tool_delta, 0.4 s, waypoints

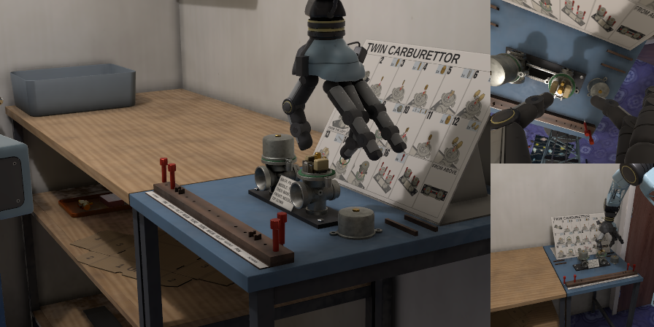R 126 298 1324, -1 100 3, 68 2 -73, 67, tips 0 -46 172, 30 125 157, 0 44 174, -30 124 157. Base. Camera 1232, -1 24 97, 100 3 0

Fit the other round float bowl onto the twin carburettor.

R483571520498498468499t500500499i500500500m500500500r500499500 B500500500
